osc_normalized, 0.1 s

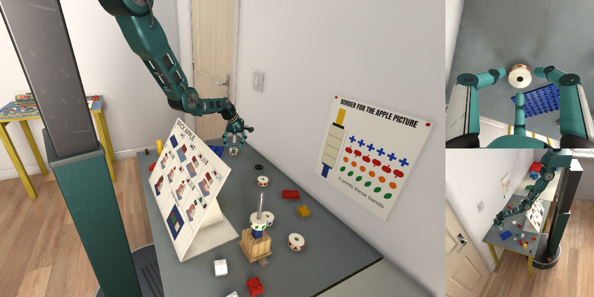R 555 101 777, 0 0 -100, -98 21 0, 58, tips 0 -37 152, 32 19 152, -33 19 152. Base. Camera -137 -653 1304, 56 69 -47, 78 -62 2

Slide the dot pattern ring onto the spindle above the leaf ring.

[-0.004, 0.001, -0.036, 0.000, 0.000, 0.000, 0.31, 0.000, 0.019, 0.000, -0.015, -0.008, 0.000, 0.014, -0.008, 0.000, 0.000, 0.000, 0.000]
